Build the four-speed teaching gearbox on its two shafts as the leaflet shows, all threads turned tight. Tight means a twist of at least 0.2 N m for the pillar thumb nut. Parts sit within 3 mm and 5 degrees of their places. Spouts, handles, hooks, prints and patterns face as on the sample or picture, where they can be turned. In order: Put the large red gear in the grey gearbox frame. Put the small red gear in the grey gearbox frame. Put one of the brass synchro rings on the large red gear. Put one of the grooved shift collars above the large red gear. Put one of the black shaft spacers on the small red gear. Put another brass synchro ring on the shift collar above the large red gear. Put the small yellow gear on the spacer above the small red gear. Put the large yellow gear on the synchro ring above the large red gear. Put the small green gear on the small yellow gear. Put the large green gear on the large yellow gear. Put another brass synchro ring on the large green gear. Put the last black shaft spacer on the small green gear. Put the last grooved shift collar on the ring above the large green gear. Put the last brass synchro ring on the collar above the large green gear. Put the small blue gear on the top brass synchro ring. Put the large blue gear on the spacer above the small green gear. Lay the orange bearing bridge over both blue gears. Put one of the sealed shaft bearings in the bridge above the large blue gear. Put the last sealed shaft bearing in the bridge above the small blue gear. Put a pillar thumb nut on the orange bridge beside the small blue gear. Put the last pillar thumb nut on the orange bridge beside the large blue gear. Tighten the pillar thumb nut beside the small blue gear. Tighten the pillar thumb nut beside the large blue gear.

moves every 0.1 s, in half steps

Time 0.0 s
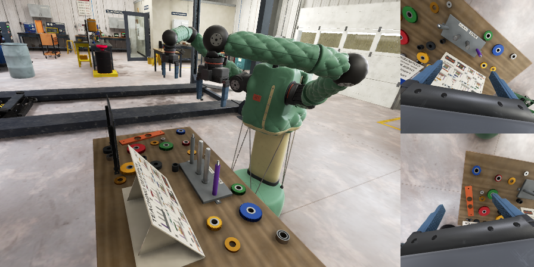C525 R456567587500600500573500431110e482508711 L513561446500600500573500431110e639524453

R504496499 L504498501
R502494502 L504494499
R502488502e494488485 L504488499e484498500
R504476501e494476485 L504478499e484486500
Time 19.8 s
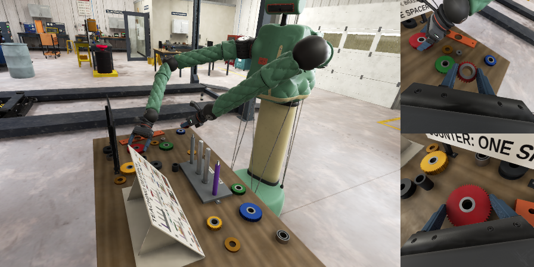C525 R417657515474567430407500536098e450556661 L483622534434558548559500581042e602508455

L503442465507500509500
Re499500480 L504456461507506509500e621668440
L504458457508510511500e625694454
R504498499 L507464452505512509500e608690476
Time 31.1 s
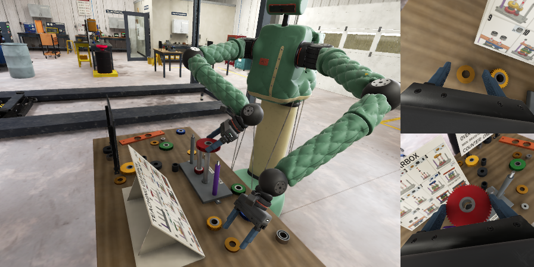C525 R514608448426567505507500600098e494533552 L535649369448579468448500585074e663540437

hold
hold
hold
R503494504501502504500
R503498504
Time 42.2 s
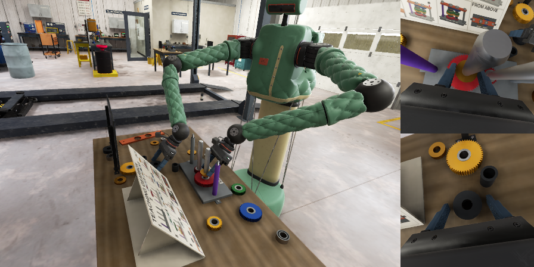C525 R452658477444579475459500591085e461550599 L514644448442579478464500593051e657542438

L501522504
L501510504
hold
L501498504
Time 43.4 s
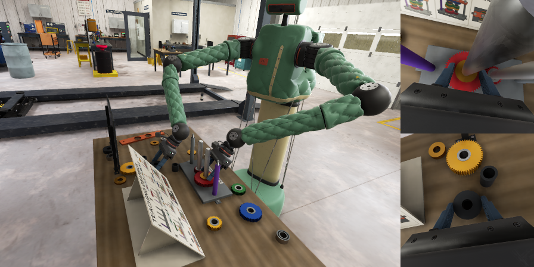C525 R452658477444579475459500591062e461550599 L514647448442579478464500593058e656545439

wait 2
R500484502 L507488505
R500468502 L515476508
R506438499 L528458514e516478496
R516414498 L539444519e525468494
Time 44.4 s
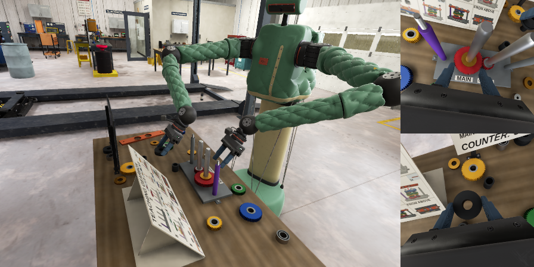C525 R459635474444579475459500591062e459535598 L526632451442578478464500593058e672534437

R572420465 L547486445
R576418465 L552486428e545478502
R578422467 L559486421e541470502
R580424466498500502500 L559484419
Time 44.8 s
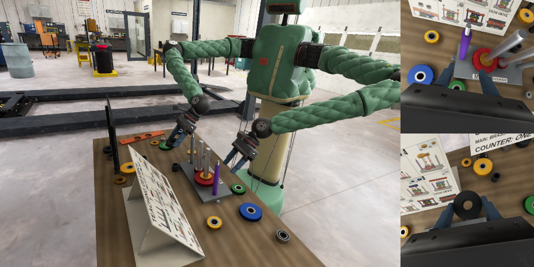C525 R476616465445580476460500592062e462528589 L538629435442579478464500593058e684529437

R586430465498498502500e536480440 L559484419
R588432463e540478438 L559484417
R593442460e547484431 L561484416
R595460460500498500500e550496428 L561488418
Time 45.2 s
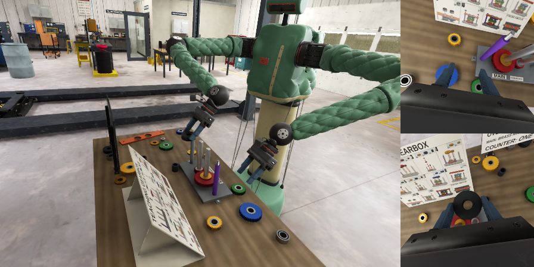C525 R493604457444579475459500591062e469522578 L549626419442579478464500593058e695523439

R588474463 L555486421
R578490468498498502500 L554486424500500500500
R558514480 L544488439
R537528489 L534490455e508512501
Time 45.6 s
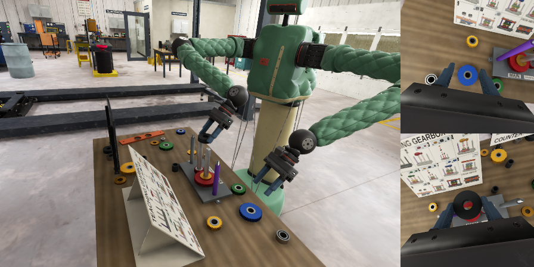C525 R511602449444579474458500591062e478523567 L562624400442578478464499593058e702520440

R518530495 L524492470e502516500
R508522501 L516494484
R503508504 L505494495
R501498504
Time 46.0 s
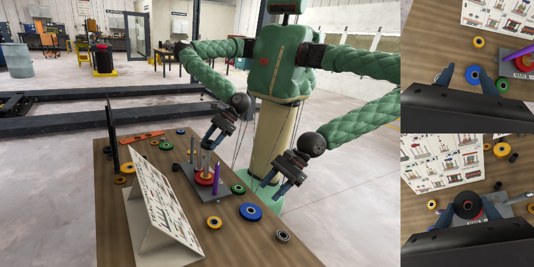C525 R514608448444579474458500591062e480526565 L565623395442579478464499593058e706521441

hold
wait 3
L501496506
R499492504
hold
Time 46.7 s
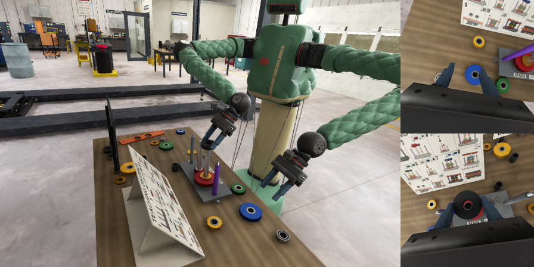C525 R514608448444579474458500591062e480526565 L565623395442579478464500593058e706521441

L499496506
hold
R503496504
R503502504
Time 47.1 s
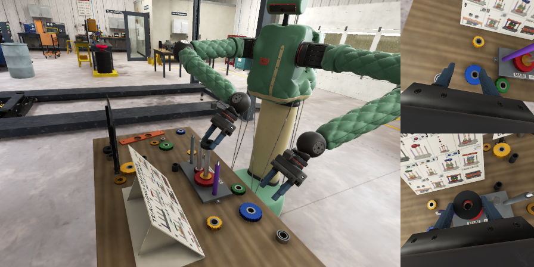C525 R514608448444579474458500591062e480526565 L565623395442579478464500593058e706521441

R503508504
R500512502
R500514502
R501516504500500500500
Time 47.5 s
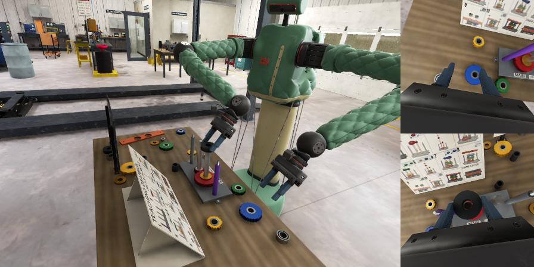C525 R514611447444579474458500591062e480528565 L565623395442579478464500593058e706521441

R501522504 L501496504
R501538504
R501552504
R501566504500500500500e522546483
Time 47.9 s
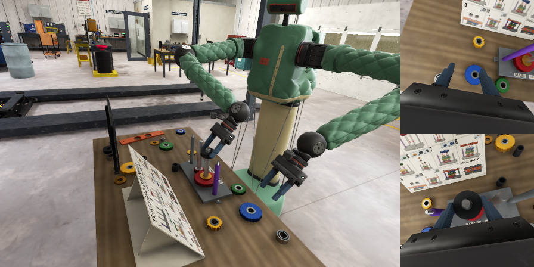C525 R514620447444579474458500591062e481534564 L565623395442579478464500593058e706521441

R501576504e524554484
R501576504e524558486
R501574506e526552484
R501564506
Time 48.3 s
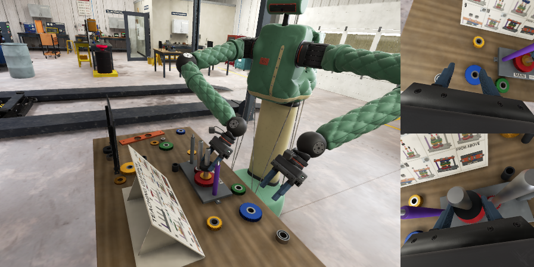C525 R514637447444579474458500591062e484543562 L565624395442579478464500593058e706521441

R499546504
R499530504
R501516506
R501506504
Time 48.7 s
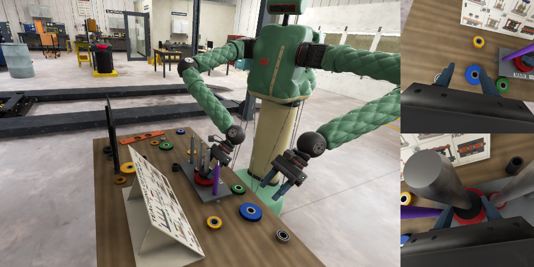C525 R514645447444579474458500591062e486548562 L565623395442579478464500593058e706521441

R499500504500500500510
R499496504500500500506
hold
hold
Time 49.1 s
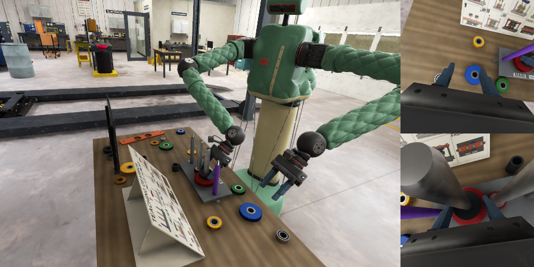C525 R514646448444579474458500591068e486548562 L565623395442578478464500593058e706521441

hold
hold
hold
R500484502
R500466502
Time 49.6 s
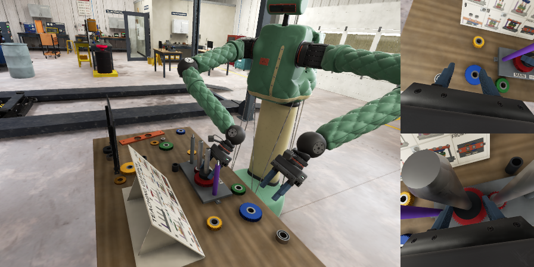C525 R514644447444579474458500591068e486548562 L565624395442579478464499593058e706521441

R501440504
R501418504
R500398502e493450497
R500388502e493442497 L499496506500500500497
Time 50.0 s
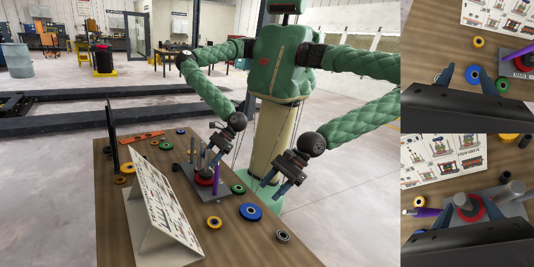C525 R514626448444579474458500591068e483539563 L565623395442578478464500593058e706521441

R500390502e495446497 L492492511
R499398504e496454499 L481488519
R488418516 L460476532
R476436530 L442468545500498498500e445496486
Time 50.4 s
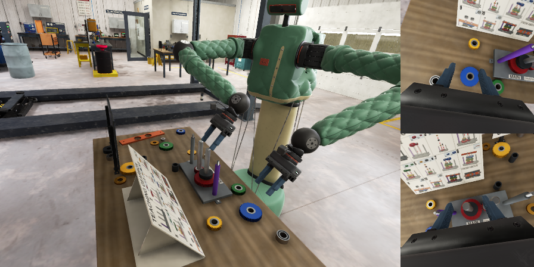C525 R513607449444579474458500591068e479526566 L559621399442579478464499593055e703521440

R455456553500502500500 L425460557e431488484
R438478576500504500506 L420458562500496500500e427490484
R428492589500504500500 L416458565e427500486
R428496587500504500500 L416460565500498500500e423502487
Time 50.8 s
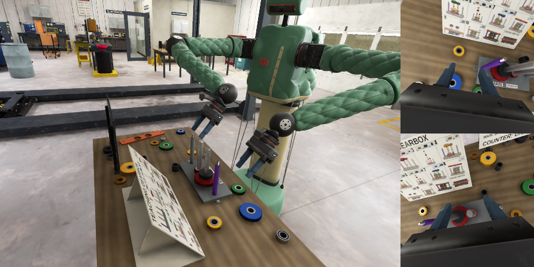C525 R500603465444579475460500591074e468522579 L542612412443579477462499592055e692519438

R426502589500504500500 L414466565500498500500e415496488
R430504587500504500500 L414472565500498500500e406496489
R428516591502506500500 L412482565500498500500e402506492
R428516587502506500500 L410484563498498500500e396506495
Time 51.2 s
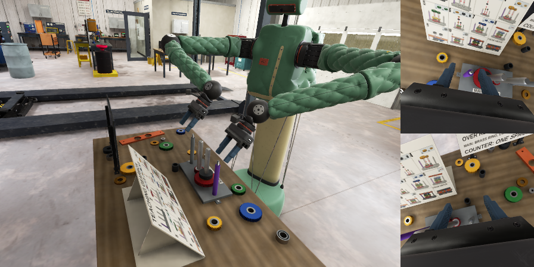C525 R486605481443579477462500593074e458520598 L526608424443579476460499592055e676517436

R427526585500506500500 L410496565500498498500
R429526583 L408498564500498500500
R429534585500504500500e472520575 L408506564500498500500e387522504
R427534583500504500500e478516574 L410506562500496500500e388518510
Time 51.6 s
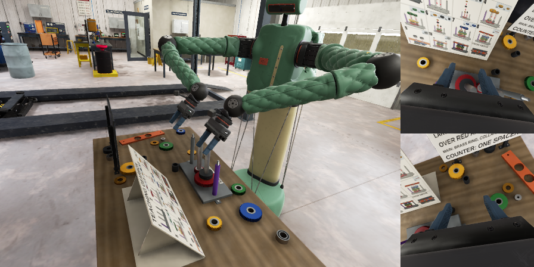C525 R469612501442579479466500594074e451523617 L504609439444579475459500591055e656520437

R427534583500504500500e481516576 L408508562498496500500e383516515
R431538583500504500500e484520573 L410512562498496500500e386524521
R433542580e486522573 L410514562500494500500e387532526
R435546580500502500500e489522566 L411514557500494502500e385532533
